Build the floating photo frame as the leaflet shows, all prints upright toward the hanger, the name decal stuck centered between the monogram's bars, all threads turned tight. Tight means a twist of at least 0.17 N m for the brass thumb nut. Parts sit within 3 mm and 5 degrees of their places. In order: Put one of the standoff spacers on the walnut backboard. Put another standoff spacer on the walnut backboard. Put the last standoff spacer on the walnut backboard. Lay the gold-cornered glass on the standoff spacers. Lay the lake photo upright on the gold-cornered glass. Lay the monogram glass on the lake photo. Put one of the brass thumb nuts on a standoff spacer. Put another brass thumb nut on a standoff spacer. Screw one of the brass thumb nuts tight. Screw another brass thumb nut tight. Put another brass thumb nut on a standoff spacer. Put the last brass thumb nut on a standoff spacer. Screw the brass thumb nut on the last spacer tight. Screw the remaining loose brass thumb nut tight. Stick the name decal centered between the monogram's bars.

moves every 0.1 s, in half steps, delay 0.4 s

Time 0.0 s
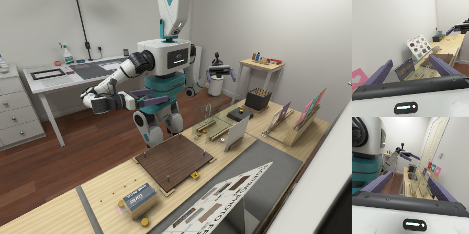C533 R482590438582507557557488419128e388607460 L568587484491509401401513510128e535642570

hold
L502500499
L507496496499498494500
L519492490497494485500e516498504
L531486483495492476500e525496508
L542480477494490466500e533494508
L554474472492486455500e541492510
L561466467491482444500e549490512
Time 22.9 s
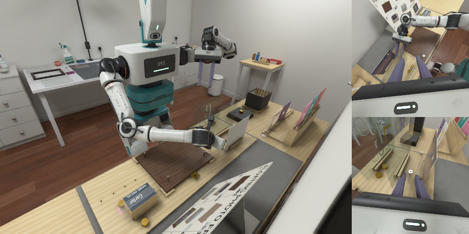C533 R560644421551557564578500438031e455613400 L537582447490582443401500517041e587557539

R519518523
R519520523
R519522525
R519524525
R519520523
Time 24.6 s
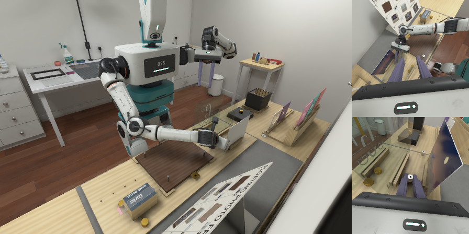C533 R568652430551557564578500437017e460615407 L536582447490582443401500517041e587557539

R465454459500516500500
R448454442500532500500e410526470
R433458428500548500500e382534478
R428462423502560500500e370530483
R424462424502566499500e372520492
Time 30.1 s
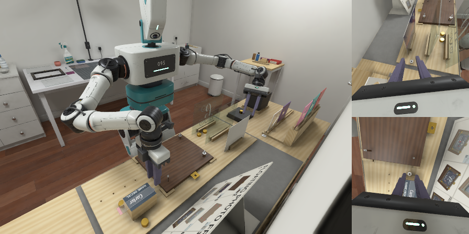C533 R483636352500600500566500425031e414587378 L606631459467573440412499548038e582580559

L502500500
hold
R500502500 L500500500
R498510501500500502500 L494508490
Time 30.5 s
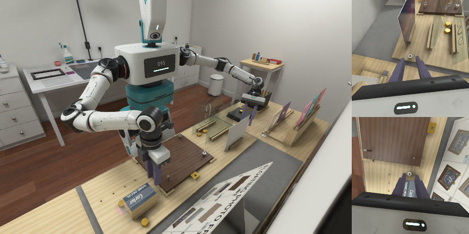C533 R483636352500600500566500425031e414587378 L606644459467573440412500548038e582584557

R494522501 L490520481
R496530499 L485528476
R498536500500502500500 L484530473
R500538500 L485528476
R500538500 L489524479e501504488
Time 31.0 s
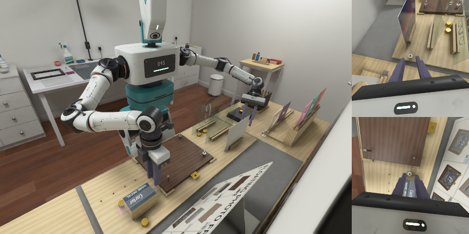C533 R482637352500600500566500425031e414587378 L606645458467573440412500548038e582584557

R502538500 L495514488
R500536500 L499502496499500498500
R500532500
R500528502 L500500500
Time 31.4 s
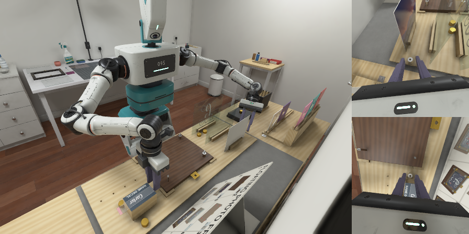C533 R482645352499600500566500425031e413590379 L603651453467573440412500548038e582588553

R500516500
hold
R500500500
R500500500500500500469 L500500500500500502462
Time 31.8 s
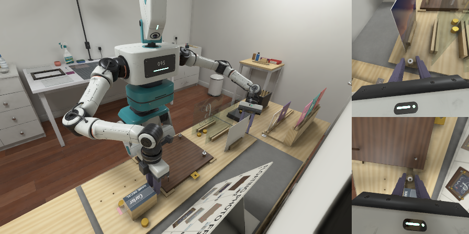C533 R482653352499600500566500425031e413593380 L602653451468573440412501548038e582588553

hold
L500500500500500500500
hold
hold
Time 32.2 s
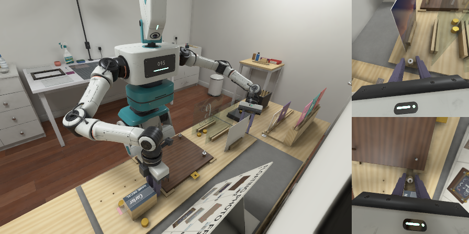C533 R482655352500600500566500425031e413593380 L602653451468573440412501548038e582588552

hold
hold
hold
R500480500 L504480507
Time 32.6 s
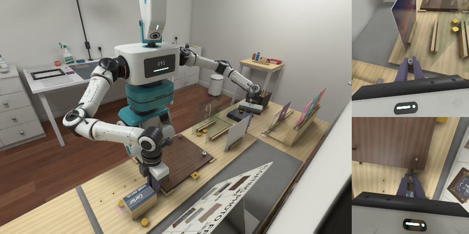C533 R482655352500600500566500425016e413593380 L602653451467573440412500548016e582588552

R501458502 L508456516
R512442511500506500500 L511428521
R528436519500514500500 L509408521
R553440535500524500500e546480490 L507394514
R567450547500530500500e556470489 L503384505
R557464538500526500500e546466490 L500380500
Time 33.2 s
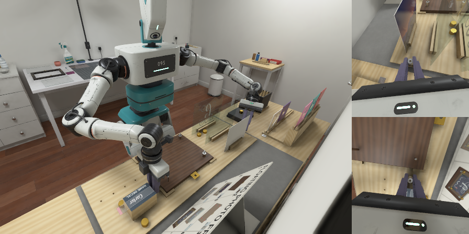C533 R482650352500600500566500425016e413592380 L603648453468573439412500548016e582586554

R537478525502518500500e532478495 L499380498
R518490512502510499500 L495382497
L491388494
L476406488
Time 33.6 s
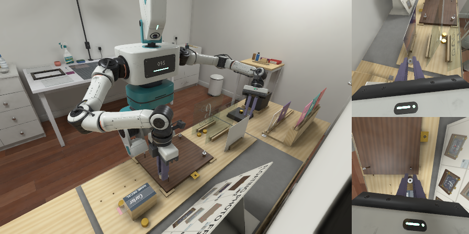C533 R492638360500600499552500415016e422587378 L604625456468573439412501548016e583578558

R500500500 L458428480
L435452472
L416470463
L402486456e502494492
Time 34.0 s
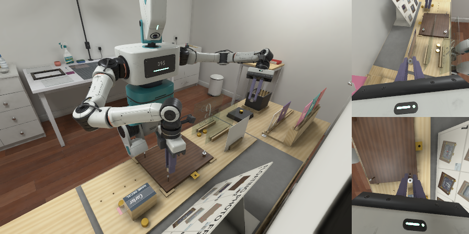C533 R497635363500600500544500410016e426584377 L603600455468573440412500548016e584572555

L392496451e504496482
L388500451e506494477
L390500451
L390498451
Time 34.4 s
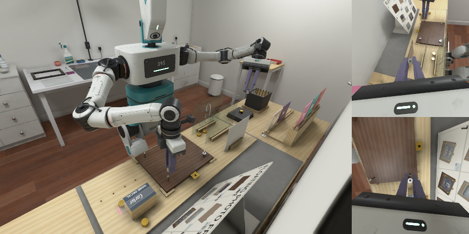C533 R497635363500600500545500411016e426584377 L590588449468573440412501547016e585569553

L390500451
L391500449
L390500451
L390498451
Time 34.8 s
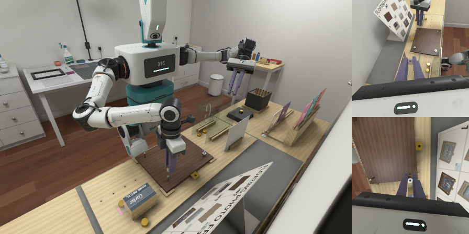C533 R497635363500600500545500411016e426584377 L566587438468573440412501548016e586568548

L390498451
L388500451
L388500451e476472404
L390500451
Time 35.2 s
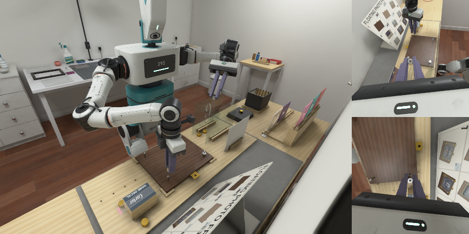C533 R497635363500600500545500411016e426584377 L542587427468573440412500548016e588566533

L392498451
L390498451
L391500449
L393500450
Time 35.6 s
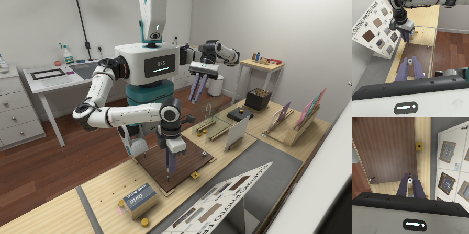C533 R497635363500600500545500411016e426584377 L517587416468573440412500548016e584561512

L394502452
L406516457
L421532462
L443552472
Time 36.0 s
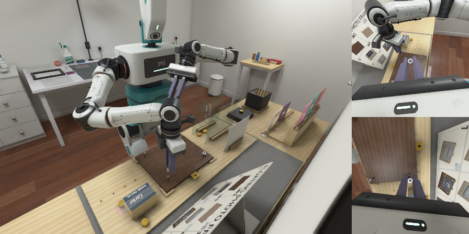C533 R497635363500600500545500411016e426584377 L493587405468573440412500548016e573556490

L462574480
L482596489e491548487
L495612495e501556496
Re500500500 L500618498e502564500
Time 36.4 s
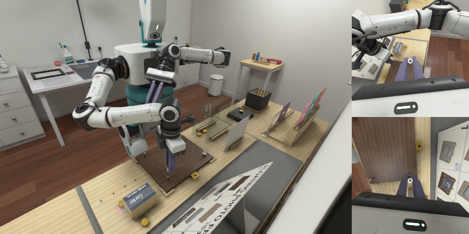C533 R497635363500600500545500411016e426584377 L472591395468573440412500548016e557554474

L502614500e500568502
L501592502e496552501
L500562502
L500530500
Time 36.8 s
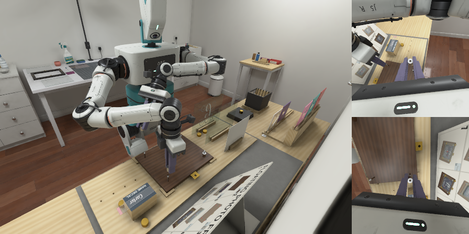C533 R497635363500600500545500411016e426584377 L466611392467573440412500548016e554564470

hold
L502502500
hold
R500502500 L500502500
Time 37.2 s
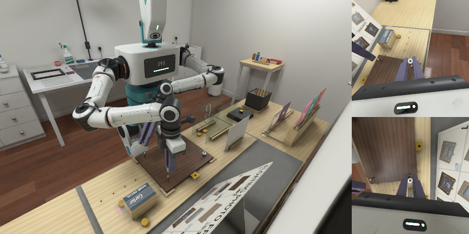C533 R497635363500600500545500411016e426584377 L466631393467573439412500548016e553576470

R498516500 L500514502
R496530499 L500528502
R496532499 L500532502
R498526500 L500528502
R500520500 L500522500
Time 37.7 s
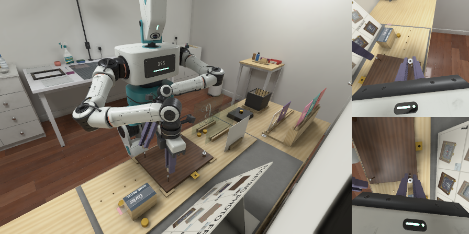C533 R497635363500600500545500411016e426584377 L466633393467573440412500548016e553577470

R500516500 L500516500
R500510500 L500510500
hold
hold
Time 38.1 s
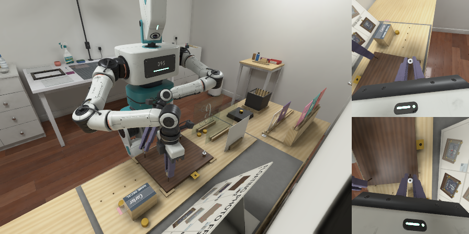C533 R497641363500600500545500411016e424587378 L466639393467573440412500548016e553581471

hold
hold
hold
L500498502
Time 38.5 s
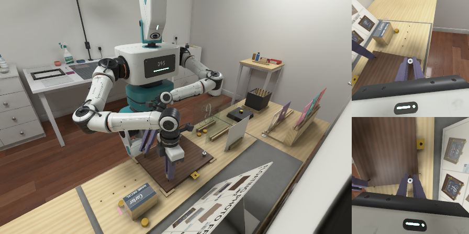C533 R497643363500600500545500411016e424588378 L466641393467573440412500548016e553582471

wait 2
R500514500 L500514502
R500528500 L500528502
R500534500 L500536502
R500532500500500500518 L500534502500500500518
R500520500 L500520502
L500508502502500500500
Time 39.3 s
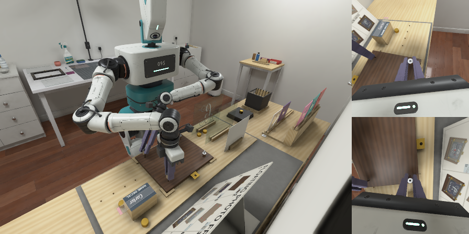C533 R497645363500600500545500411016e424588378 L466643393467573440412500548016e553583471

hold
L500500502
hold
hold
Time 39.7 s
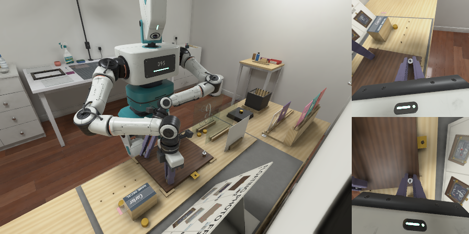C533 R497651363500600500545500411020e424590379 L466648393468572439412501548016e552587472

hold
hold
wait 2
L502500499
Le500492498
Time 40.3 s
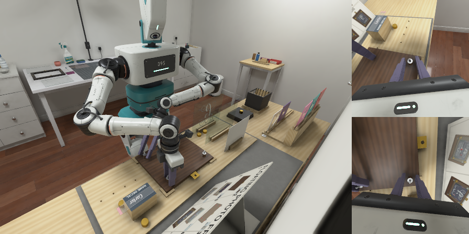C533 R497651363500600500545500411034e424590379 L466648393467573440412500548034e552587472

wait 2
R500482500 L501480504
R501462502500500498500 L504456509
R511450513504500491500 L519438517500498500500
R522452528512498482500 L533430524502496500500
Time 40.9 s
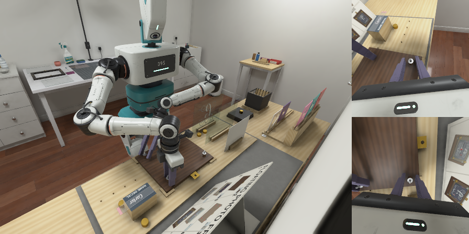C533 R497650363500600500545500411034e424590379 L467648393468573440412500547034e552586472

R537468550522494470500 L550430531504496499500e547442526
R552484568529492458500 L559434535505494497500
R558490576534492451500 L563434536502492499500
R559488578535492449497 L565434536504492499500
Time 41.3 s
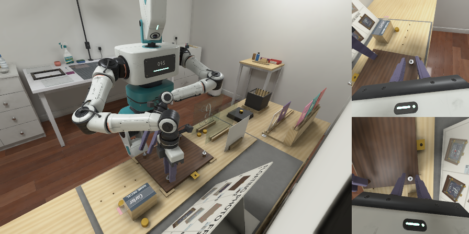C533 R498644364503600502545500411034e423588378 L468640395468573439412500547034e555582473

R559486578535492449500 L567436537504492499500
R559484578535492447500 L565436538504494499503
R558482576535492447500 L565436538505494497500e538448556
R554480575535492449500 L565434536505492497500
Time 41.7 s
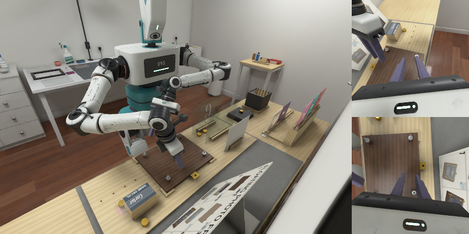C533 R508639377530593522550504414034e416592380 L480625402471574439410500543034e565571480

R552480574535494449500 L565434536504492499500
R550480574535494449500 L565436536504492499500
R549480571533494448500 L565436536504492499500
R546480567532494452500 L565434536505492497500
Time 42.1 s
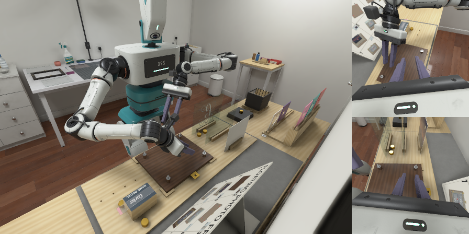C533 R521635395560566546558505418031e410603385 L495610411475576440408500538037e575561492

R535484552525494463500 L565434538505492497500
R523488534517496473500 L565436536504492499503
R512494517508498485500 L567436537504492499500
L563436536504494499500e505478555
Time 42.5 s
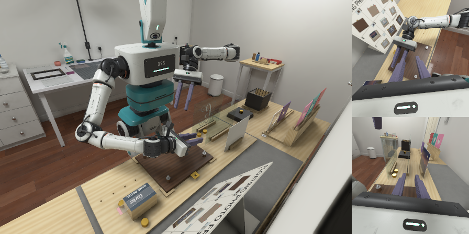C533 R532631411574525562563503423031e411619396 L509596419479578440405500532037e581553506

R500500502 L553446529504494499500e502478544
L538462521
L520480511502498499500
hold
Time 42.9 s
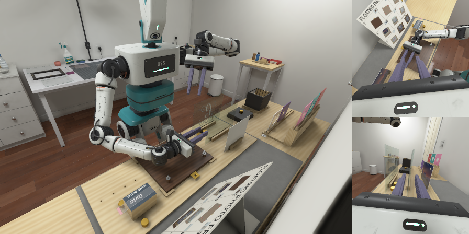C533 R537628419575500566566500425031e418628405 L523582427484579441404500526040e584548519

hold
hold
R514500512
R527502523
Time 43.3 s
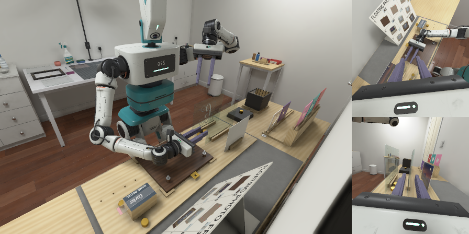C533 R537628419575500566566500425031e418628405 L532573432486581443403500524040e584545526

R536502531
R540502532
R536502531
R529502524
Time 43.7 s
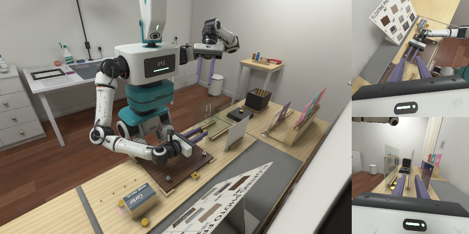C533 R538628420575500566566500425031e419628405 L532573432486581443403500524040e584545526

R517502514
hold
hold
R500500500502500500469
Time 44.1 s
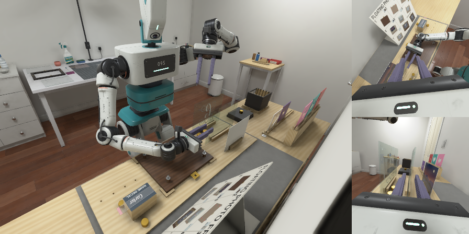C533 R546628427575500566566500425031e425629407 L532573432486581443403500524040e584545526

hold
hold
hold
hold
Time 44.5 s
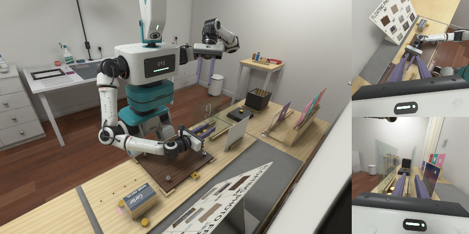C533 R548629429575500566566500425031e427630408 L532573432486581443403500524040e584545526

hold
hold
hold
R498482500
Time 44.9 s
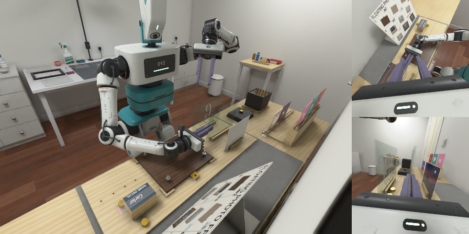C533 R549629429575500566566500425004e427630408 L532573432486581443403500524040e584545526

R496462499502500500500
R488450491506500499500
R474454479514498501500
R452466460522498509500
R435482445529498517500
R430494434528500519500
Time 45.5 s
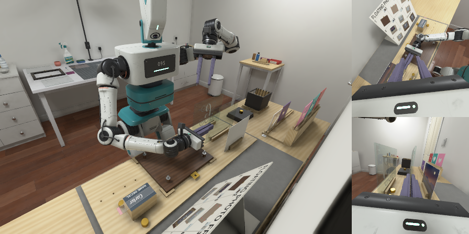C533 R548626428575502566566501425004e426628406 L532573432486581443403500524040e584545526

R430494434528502519500
R429494436528502519500
R427496435528500519500
R428494433526500519500
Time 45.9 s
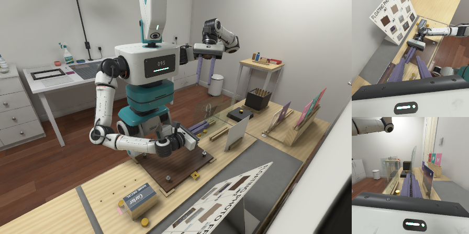C533 R539620420575501567566516426004e418625402 L532573432486581443403500524040e584545526

R430494434526502519500
R433496439528502521500
R434500443529500524500
R438502448531502524500
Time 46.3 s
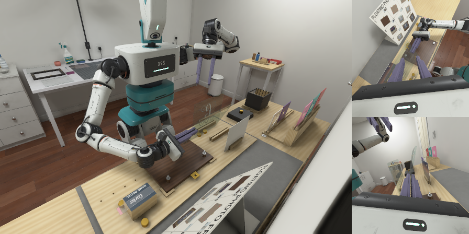C533 R523620406575501566560541432004e407620398 L532573432486581443403500524040e584545526

R445506456531504526500
R451512466532504530500
R458516471533502533500
R462518479535504533500
